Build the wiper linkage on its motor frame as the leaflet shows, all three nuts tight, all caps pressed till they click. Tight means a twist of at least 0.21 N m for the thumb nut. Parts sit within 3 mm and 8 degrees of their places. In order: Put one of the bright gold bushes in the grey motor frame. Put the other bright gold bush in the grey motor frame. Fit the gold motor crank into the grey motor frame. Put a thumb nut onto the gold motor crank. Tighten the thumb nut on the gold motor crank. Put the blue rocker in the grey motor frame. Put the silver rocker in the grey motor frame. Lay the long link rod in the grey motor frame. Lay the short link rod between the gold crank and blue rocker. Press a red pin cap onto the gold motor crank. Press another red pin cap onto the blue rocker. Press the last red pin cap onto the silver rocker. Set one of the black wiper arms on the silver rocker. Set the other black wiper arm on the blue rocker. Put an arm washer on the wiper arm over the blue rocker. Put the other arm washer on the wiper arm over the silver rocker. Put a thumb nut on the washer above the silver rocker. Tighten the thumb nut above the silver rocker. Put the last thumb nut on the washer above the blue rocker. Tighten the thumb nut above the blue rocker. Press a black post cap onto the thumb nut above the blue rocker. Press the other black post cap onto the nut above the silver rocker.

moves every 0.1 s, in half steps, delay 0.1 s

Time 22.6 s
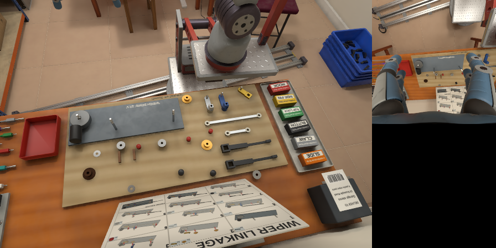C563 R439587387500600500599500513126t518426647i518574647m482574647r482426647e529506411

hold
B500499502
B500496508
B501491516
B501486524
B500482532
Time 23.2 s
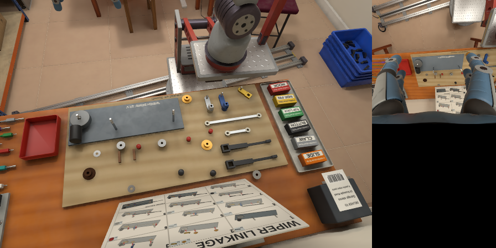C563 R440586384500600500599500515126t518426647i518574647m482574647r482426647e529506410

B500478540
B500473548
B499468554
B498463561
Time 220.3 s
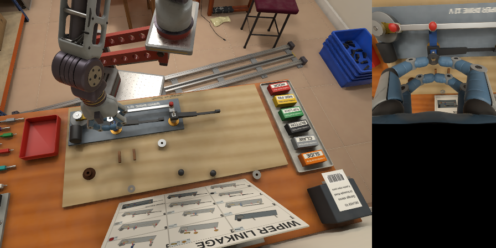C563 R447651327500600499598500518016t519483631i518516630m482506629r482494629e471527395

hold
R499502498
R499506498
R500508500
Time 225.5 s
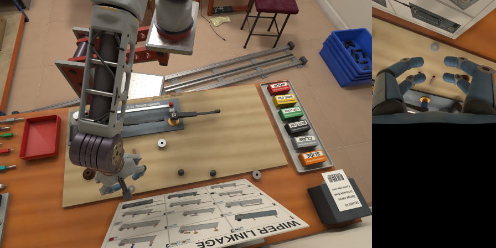C563 R462660286500600501413500451035t519475630i518526631m482525631r482475631e477553369

hold
hold
hold
R503528500
R503558500
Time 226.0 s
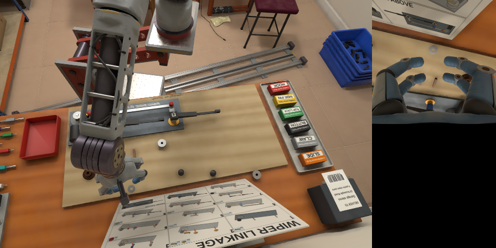C563 R462660285500600500410500457035t519475630i518526631m482525631r482475631e477555368

R503576498
R502564499
R502542499
hold
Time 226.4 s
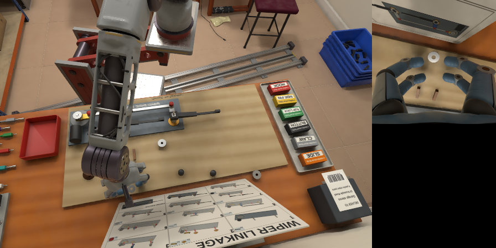C563 R463673285500600500410500457035t519475630i518526631m482525631r482475631e477561364

hold
hold
Rt500504500i500497500m500497500r500503500
Rt500505500i500495500m500495500r500505500
hold
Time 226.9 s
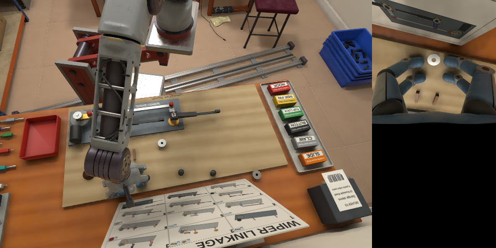C563 R463675285500600500410500457032t519477630i518524630m482524630r482476630e477562364

Rt500503500i500495500m500495500r500505500
Ri500495500m500495500r500505500
Rt500502500m500495500
Rt500502500i500496500m500495500r500504500
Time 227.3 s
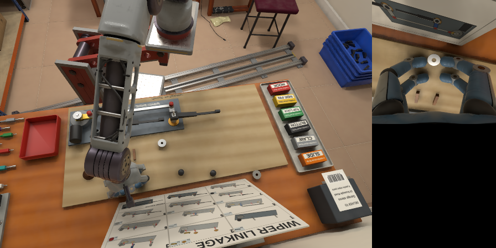C563 R463675285500600500410500457022t519481630i518518630m482518630r482482630e477562364

Rt500503500i500496500m500495500r500504500
Rt500504500i500496500m500495500r500504500
Rt500501500i500498500m500495500r500504500
Rt500499500i500501500m500495500r500504500
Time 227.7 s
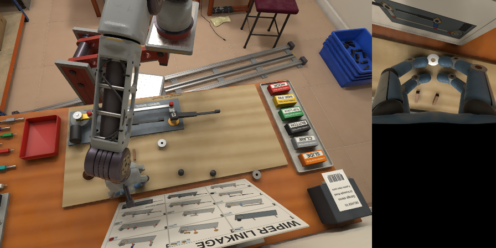C563 R463675285500600500410500457017t519483631i518515631m482512630r482487630e477562364

Rm500495500r500504500
Rm500495500r500504500
Rm500495500r500504500
Rr500504500
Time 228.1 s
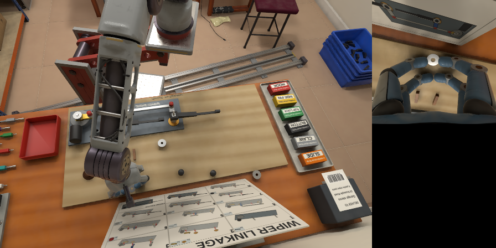C563 R463675285500600500410500457018t519482630i518516630m482507630r482491630e477562364

Rr500505500
Rt500504499i500497499m500498498r500502498
Rt500506499i500494498m500495497r500505497
R500498500t500503501i500499501m500498500r500502500
R500490500t500502500i500499500m500499500r500501500
R501480504499498498500t500504498i500495497m500496498r500504498
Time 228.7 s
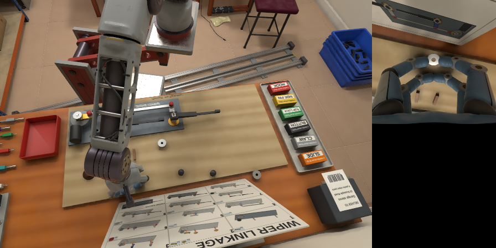C563 R463674285500600500410500457016t519484631i518516631m482506631r482493631e477562364

R504468509499494498500i500494496m500495496r500505496
R516458530500478500500t500505498i500492497m500494497r500506497
R533452562500454500500m500494497
R547452589500434500500i500493497
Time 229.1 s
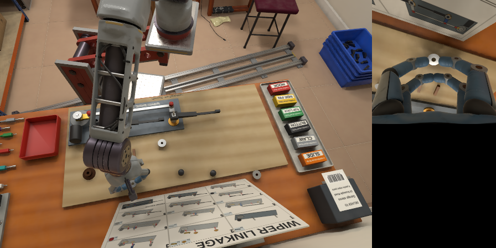C563 R465668290500600500415500447016t519484631i518516631m482505630r482493630e478556367

R553456604500424500500t500505497
R556458608501420502500
R557458609503420500500
R558460608503420500500
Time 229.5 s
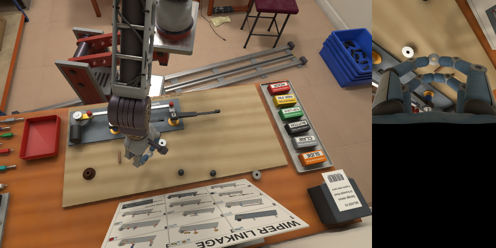C563 R476658311499600499455499411016t519484631i518516631m482505630r482493630e484537381

R557460606502420499500
R550464597502428499500
R539472577502444499500
R525484551502464499500
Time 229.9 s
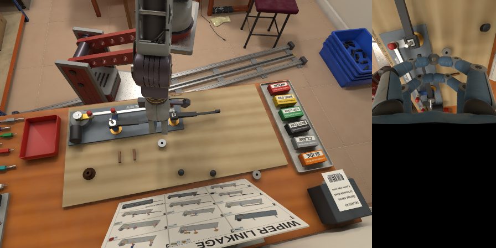C563 R487651332500600499507499400016t519484631i518516631m482505630r482493630e490522398

R512492521502484499500
hold
hold
hold
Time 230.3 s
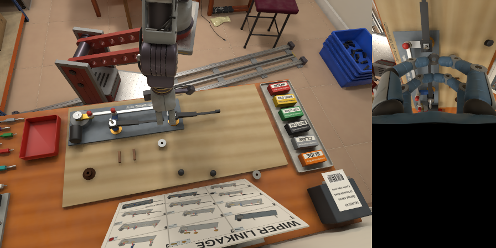C563 R490649336500600500519500402016t519484631i518516631m482505630r482493630e492519403

R505502511
R512506521501500502500
R514510524
R512512521
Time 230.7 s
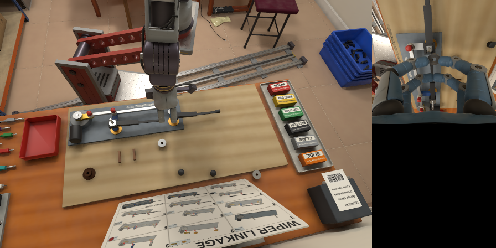C563 R491650339500600500518500402016t519484631i518516631m482505630r482493630e492519404

R506508513
hold
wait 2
R500502500
R500506500
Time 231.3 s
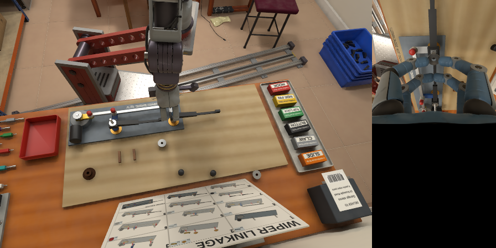C563 R492651341500600500518500402016t519484631i518516631m482505630r482493630e493518405

R500508500
R500510500
R500510500
R500510500
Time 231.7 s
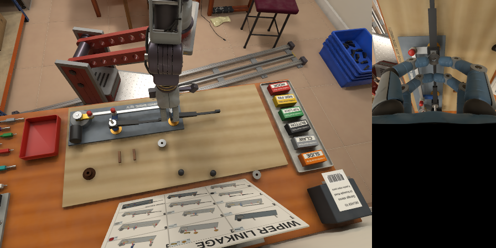C563 R492653341500600500518500402016t519484631i518516631m482505630r482493630e493519403

hold
R500502500
hold
hold
R500512500
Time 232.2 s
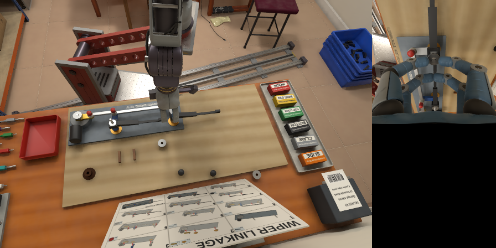C563 R492654341500600500518500402016t519484631i518516631m482505630r482493630e493519403

R500526500
R500530500
R500522500
R500512500
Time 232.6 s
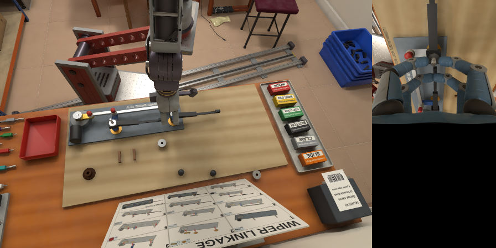C563 R492659341500600500518500402016t519484631i518516631m482505630r482493630e493521400

hold
hold
Rt500504498i500495498m500496498r500504498
Rt500501499i500498499m500498499r500502499
Rt500499500i500501500m500501500r500499500
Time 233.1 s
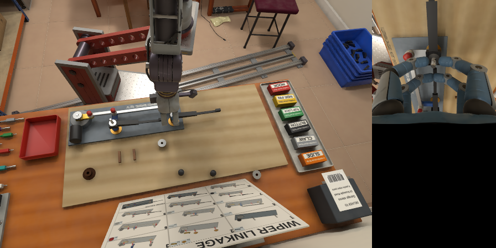C563 R492659341500600500518500402016t519484631i518516631m482505630r482493630e493522399

hold
Rt500498500m500501500r500499500
Ri500502500
Rt500496500i500505500m500503499r500497499
Rt500493500i500509500m500508499r500492499
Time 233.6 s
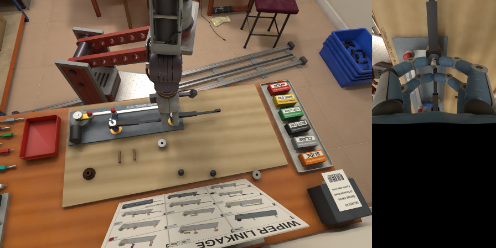C563 R492659341500600500518500402018t519483631i518517631m482507631r482491631e493522399

R500500500t500489501i500513500m500515500r500486500
Rt500490500i500509500m500515500
Rt500498500i500503500
Rt500503499i500498500m500505500r500496500
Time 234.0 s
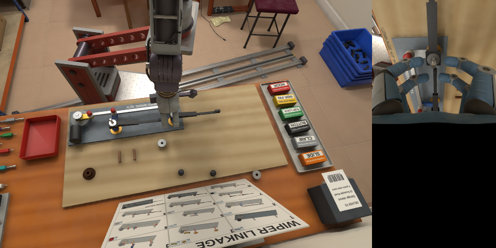C563 R492659341500600500518500402039t519473631i518528631m482519630r482480630e493522399

Ri500496500
Rt500503500i500496500
R500496500
R499476498500494500500
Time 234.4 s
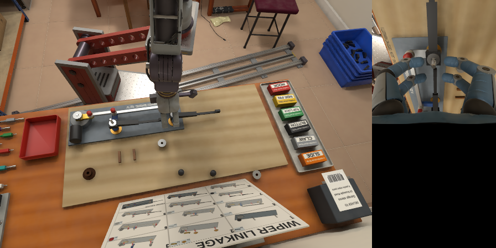C563 R492659341500600500518500402034t519476630i518525631m482523630r482477631e493522399

R498456494500484500500
R497460478500450500500
R494480463500414500500
R491502455502394499500
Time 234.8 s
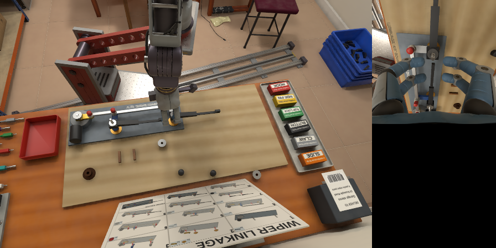C563 R492653339500600500534500406031t519477631i518524631m482523630r482476631e493520402

R491514455502388499500
R492522454500388500500
R491522455499390498500
R490524454500390500500
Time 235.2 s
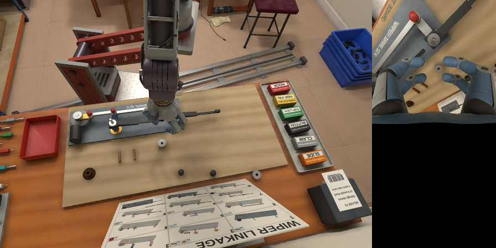C563 R490655330500600501590500457031t519477631i518524631m482523630r482476631e492524395

R491522455500394500500
R494520463500410500500
R494514475499434498500
R497508485497464500500
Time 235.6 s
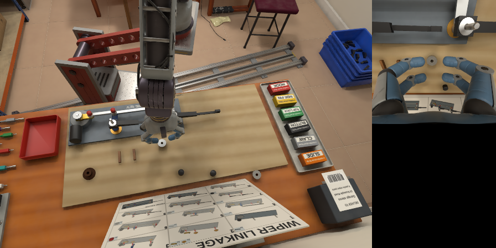C563 R488659321500600501596500528031t519477631i518524631m482523630r482476631e491530388

hold
hold
R501500502500500500500
hold
R500502500t500501500i500498500m500499500r500502500
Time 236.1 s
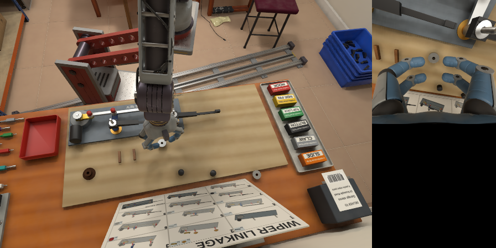C563 R488660319500600500590500543031t519477631i518524631m482523630r482476631e491531387

R500516500t500500499i500499500r500501500
R498534501t500502498i500495498m500496498r500505498
R498550501t500502500i500498500m500498500r500502500
R498556501t500501500i500497499m500498499r500503499
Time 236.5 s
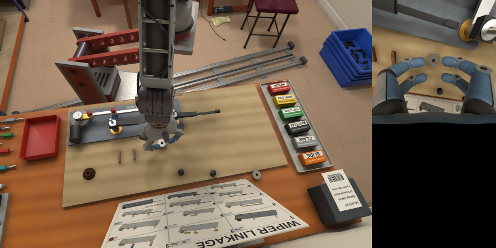C563 R488665319500600500590500543028t519478630i518521630m482521629r482479630e490533385

R500550500t500500501i500500501m500500501r500499501
R501536502i500499500m500499500r500501500
R500518500t500501500i500501501m500500501r500499501
Rt500501500
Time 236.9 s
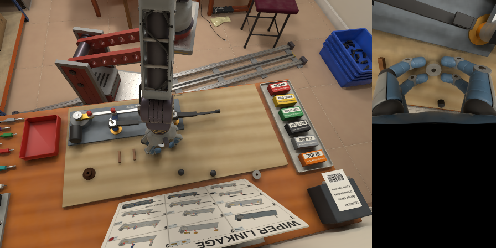C563 R488674320500600500590500543026t519478630i518520630m482520630r482480630e490538380

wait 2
Rt500503500i500496500m500497500r500504500
Rt500505500i500495500m500495500r500505500
Ri500495500r500505500
Rt500503500i500495500m500495500r500505500
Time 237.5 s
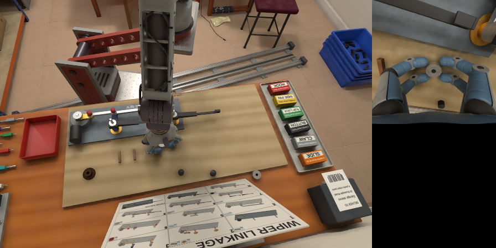C563 R488674320500600500590500543019t519483630i518517631m482518630r482483631e490538379

Rt500503500i500495500m500495500r500505500
Ri500495500m500495500r500505500
Rt500503500i500495500m500495500r500505500
Rt500503500i500495500m500495500r500505500
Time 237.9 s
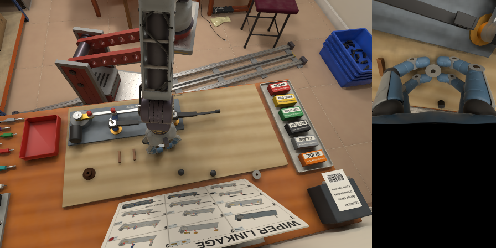C563 R488674320500600500590500543010t519486630i518512631m482512630r482488631e490538379

Rt500504500i500500499m500495500r500505500
Rt500499500i500501499m500495500r500506499
Rt500500499i500498499m500499500r500501499
Rt500501499i500493498m500497498r500503498
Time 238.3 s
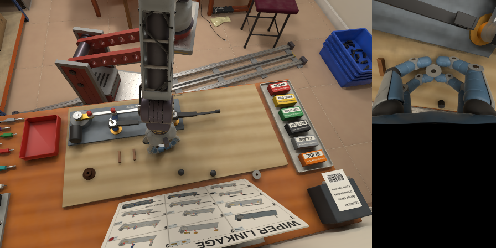C563 R488674320500600500590500543009t519488631i518512631m482507631r482492631e490538379

Rt500503499m500498498
Ri500495498r500503498
R500496500
R500486500
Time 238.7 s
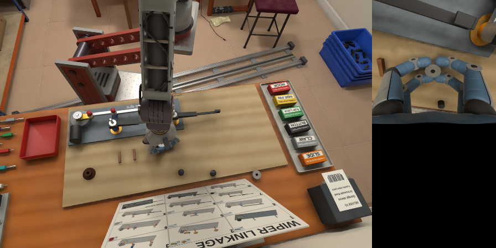C563 R488674320500600500590500543006t519488630i518510631m482507630r482492631e490538379

R502468503500496500500
R507450510500490500500
R518430522500474500500
R530414535501456502500
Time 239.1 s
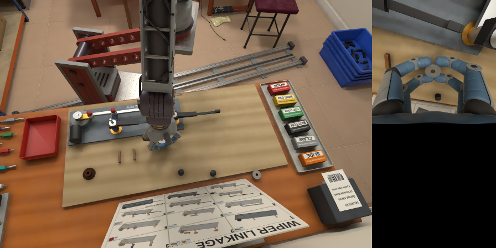C563 R489667321500600500588500548005t519488630i518510631m482507630r482492630e491534383

R544416552501436502500
R556432566502418499500
R554454567502416499500t500502498i500496497
R544474557502430499500t500503498i500495497m500498498r500504498
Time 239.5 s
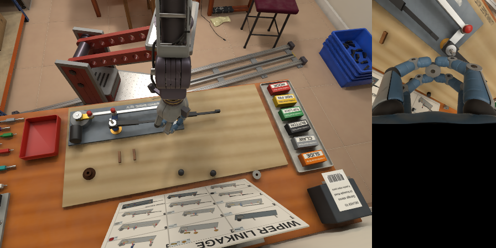C563 R498651332500600500554500584005t519488630i518510631m482507630r482492630e495523398

R531488537502454499500m500497498
R514496517
R503500505500496500500t500502499i500496498m500498499r500503498
Rm500499499r500502499
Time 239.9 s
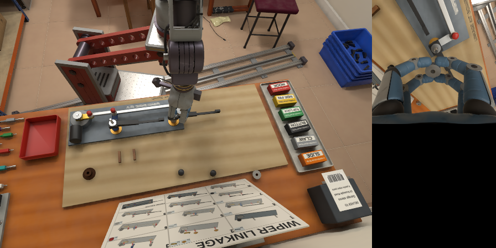C563 R503648339500600500530500596005t519489630i518509630m482507629r482492630e498518405

hold
R492502503
R481504511
R471508515
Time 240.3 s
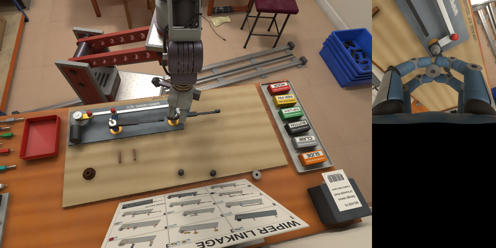C563 R502649340500600500530500595005t519489630i518509630m482507629r482492630e498518405

R471512515
R479512512
R490506507
hold
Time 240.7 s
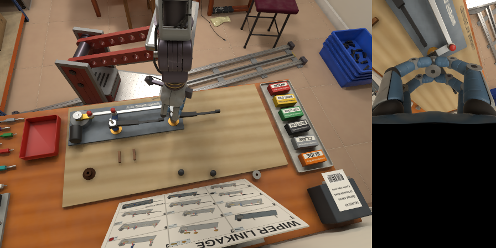C563 R497651342500600500530500595005t519489630i518509630m482507629r482492630e495518405

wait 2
R500502500
R500506500
R500508500
R500510500
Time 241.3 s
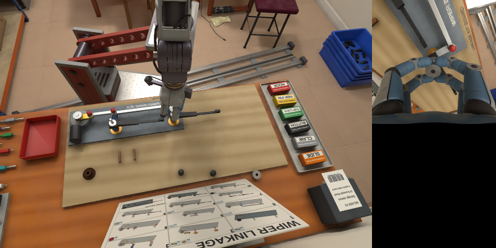C563 R497652342500600500530500595005t519489630i518509630m482507629r482492630e495518405

R500510500
R500510500
hold
hold
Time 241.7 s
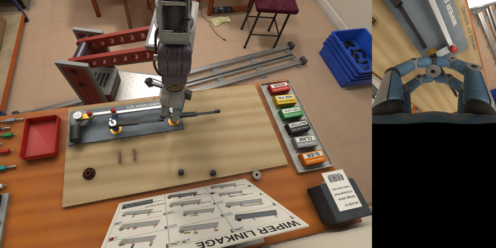C563 R497654342500600500530500595005t519489630i518509630m482507629r482492630e495519404

hold
R500510500t500503498i500494497m500497499r500504498
R500520500m500496499r500505498
R500522500t500504498
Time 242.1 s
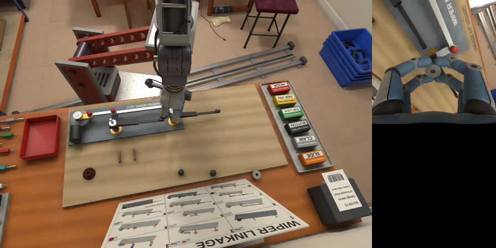C563 R497655342500600500530500595005t519489630i518509630m482507629r482492630e495519403

R500516500500508500500i500494497m500496498
R500510500500548500500
R500504500500594500500t500504498i500493497m500495497r500506497
R500502500500618500500i500493497m500494497r500507497
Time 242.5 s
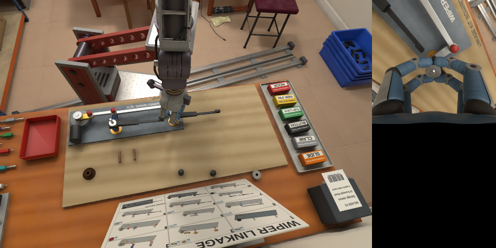C563 R497658342500600500550500587002t519490629i518508630m482506629r482493630e495521401

R500502500500624500500t500504498i500492497m500493497r500508496
R500502500500624500500t500505498i500492496m500492496r500508496
R500502503500624500500
R500502503500624500500m500492496r500509496
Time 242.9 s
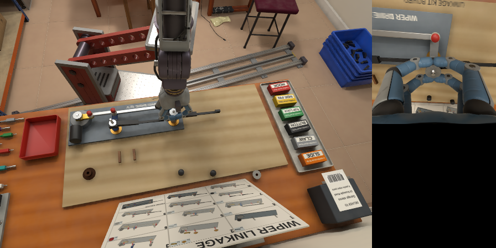C563 R497658342500600500598500517000t519491629i518506629m482506629r482494630e495521401

R500502503500626500500i500493497
R500502503502626499500
R500502503502624499500
R501502504500624500500
